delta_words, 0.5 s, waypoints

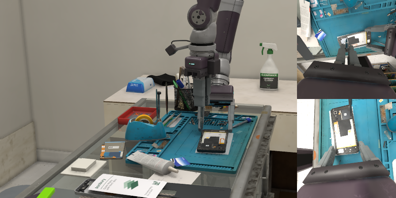R 177 460 1356, -12 80 -59, -98 0 20, 74. L 130 354 1260, -1 100 0, 61 1 79, 14. Base. Camera 486, -1 26 96, 100 3 0

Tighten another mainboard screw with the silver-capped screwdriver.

R right 0 tipaway 0 close 6 L right 1 near 1 close 14 B500500500
